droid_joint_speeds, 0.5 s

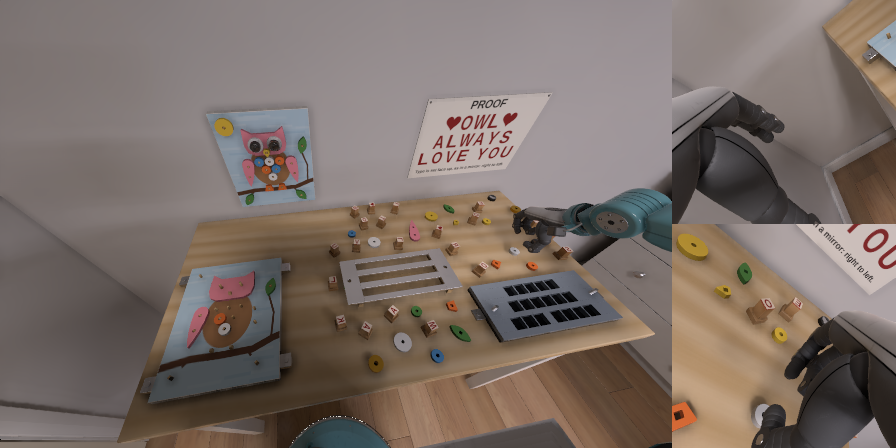R joints 61 91 -72 96 70 -36 30, 471 -551 64, 0 0 -100, 98 -21 0, 17, tips 17 24 106, 17 69 108, 6 44 74. L joints -21 38 68 142 67 -100 9, 282 467 167, 0 0 -100, -98 -17 0, 96, tips 15 12 123, 21 -106 124, 4 -106 125. Torso joints 263. Base. Head -9 46. Camera 165 -12 519, 69 -10 -72, -15 -99 0

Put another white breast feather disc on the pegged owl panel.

[-0.05, -0.06, -0.03, -0.17, 0.01, 0.10, -0.01, 0.82, 0.000, 0.000, 0.000, 0.000, 0.000, 0.000, 0.000, 0.000, 0.000, 0.00, 0.00, 0.00, 0.00, 0.00, 0.00, 0.00, 0.00, 0.000, 0.000, 0.000, 0.000, 0.000, 0.000, 0.000, 0.000, 0.000, 0.000, 0.000, 0.000, 0.000, 0.00, 0.00]
